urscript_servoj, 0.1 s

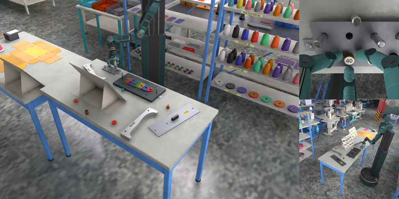R joints 86 20 69 39 -96 81, 177 -395 29, 0 0 -100, -97 -25 0, 27, tips 0 -21 152, 19 11 153, -19 11 153. Torso joints 822. Base. Camera 2154 -346 1204, -78 10 -62, 14 99 -1
servoj([1.4994, 0.3565, 1.2027, 0.6845, -1.6785, 1.4205])
rq_move(209)
set_thumb([0.000, -0.021, 0.152])
set_index([0.019, 0.011, 0.153])
set_middle([-0.019, 0.011, 0.153])
set_torso([0.822])
set_base([0.000, 0.000, 0.0000])

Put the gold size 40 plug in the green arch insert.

servoj([1.4998, 0.3576, 1.1886, 0.6840, -1.6671, 1.4104])
set_index([0.019, 0.010, 0.153])
set_base([0.000, 0.000, -0.0001])
